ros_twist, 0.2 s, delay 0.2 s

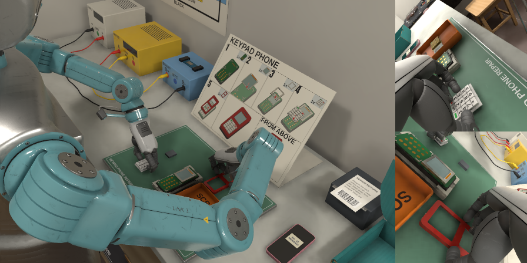R 526 -59 13, 0 0 -100, 1 100 0, 30, tips 16 16 107, 16 77 108, 6 44 74. L 375 111 17, 0 1 -100, -1 100 1, 20, tips 17 -22 107, 17 -70 108, 6 -44 74. Base. Camera -11 -621 789, 48 62 -62, 81 -59 4

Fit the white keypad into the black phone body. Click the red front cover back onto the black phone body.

right_twist: {linear: {x: 0.000, y: 0.000, z: -0.002}, angular: {x: 0.00, y: 0.00, z: 0.00}}
right_gripper: {position: 0.012}
right_thumb: {thumb_x: 0.000, thumb_y: 0.000, thumb_z: 0.000}
right_index: {index_x: 0.000, index_y: -0.007, index_z: -0.004}
right_middle: {middle_x: 0.000, middle_y: 0.000, middle_z: 0.000}
left_twist: {linear: {x: 0.001, y: -0.001, z: -0.002}, angular: {x: 0.00, y: 0.00, z: 0.00}}
left_gripper: {position: 0.017}
left_thumb: {thumb_x: -0.003, thumb_y: 0.005, thumb_z: -0.002}
left_index: {index_x: -0.001, index_y: 0.007, index_z: -0.005}
left_middle: {middle_x: 0.000, middle_y: 0.000, middle_z: -0.016}
cmd_vel: {linear: {x: 0.000, y: 0.000}, angular: {z: 0.00}}
